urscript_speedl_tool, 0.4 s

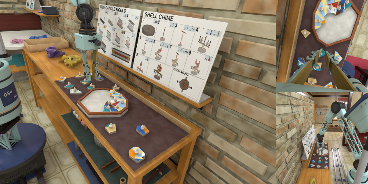R -248 422 940, 2 100 -2, -68 0 -73, 28. Base. Camera 522, 3 48 88, 100 -7 0

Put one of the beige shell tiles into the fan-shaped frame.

speedl(in_tool([-0.032, -0.005, 0.042, -0.01, 0.01, 0.27]), a=5)
rq_move(215)
set_base([0.000, 0.000, 0.000])
